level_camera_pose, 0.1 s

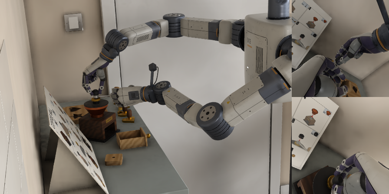R -237 557 1798, 0 100 -1, -100 0 -8, 16, tips 15 29 124, 24 59 126, 6 60 125, -10 43 56, -22 42 51. L -146 566 1816, -45 18 88, 89 0 46, 12, tips 15 -33 125, 21 -60 126, 4 -60 125, -12 -61 122, -27 -63 109. Camera 747, -2 31 95, 100 6 0
R441639699500600499400500492016t500500500i500500500m500500500r500500500l500500500 L463641704455518588589500546012t500500500i500500500m500500500r500500500l500500500

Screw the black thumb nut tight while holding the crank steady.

R441639700500600500406500535001t503517495i498491497m500493497l501500500 Li500499500m500500499
